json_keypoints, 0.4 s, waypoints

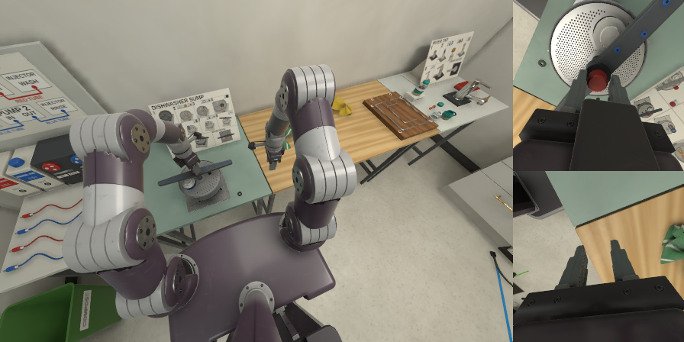R 384 -242 1020, -1 0 -100, 98 -17 -1, 37. L 470 94 1042, 1 0 -100, 86 50 1, 36. Base. Camera 6 -25 1691, 47 -18 -86, -36 -93 0
{"right": {"points": [384.5, -242.7, 1140.0, 355.3, -237.4, 1020.3, 411.9, -247.3, 1019.8]}, "left": {"points": [468.9, 93.8, 1162.0, 493.8, 108.3, 1042.2, 445.3, 80.0, 1041.8]}, "base": [0.0, 0.0, 0.000]}

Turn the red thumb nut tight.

{"right": {"points": [384.4, -242.7, 1140.1, 355.2, -237.4, 1020.3, 411.8, -247.3, 1019.8]}, "left": {"points": [468.2, 94.3, 1161.9, 478.2, 98.8, 1042.0, 460.4, 89.7, 1041.8]}, "base": [-0.1, 0.0, 0.000]}
